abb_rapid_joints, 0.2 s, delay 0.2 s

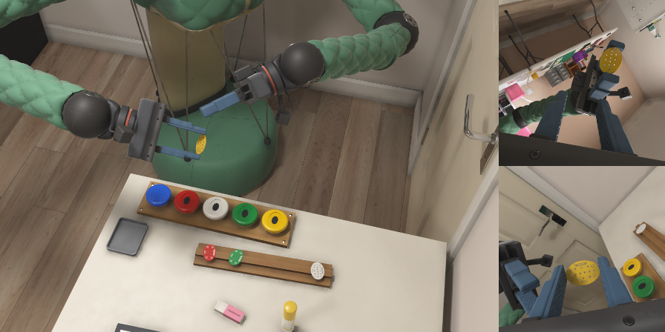R joints -38 92 43 113 144 -31 -15, 727 -466 268, 63 73 -27, 48 -64 -60, 39. L joints 73 2 -62 90 102 -46 -76, 683 -413 289, -20 -95 -23, 65 -31 70, 36. Torso joints 511. Camera 1371 -811 1101, -51 37 -78, 58 81 1
T_ROB_R: MoveAbsJ [-37.7,91.8,42.5,113.0,144.0,-31.3,-15.0], vmax, fine, tool0;
T_ROB_R: g_MoveTo 38.9;
T_ROB_L: MoveAbsJ [72.5,2.0,-61.5,89.8,102.5,-45.6,-75.6], vmax, fine, tool0;
T_ROB_L: g_MoveTo 36.1;
Set_torso [511.1];

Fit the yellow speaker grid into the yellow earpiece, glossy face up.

T_ROB_R: MoveAbsJ [-35.1,81.3,46.0,119.0,147.2,-27.2,-9.0], vmax, fine, tool0;
T_ROB_R: g_MoveTo 35.3;
T_ROB_L: MoveAbsJ [72.2,0.0,-61.6,89.5,99.6,-38.4,-64.8], vmax, fine, tool0;
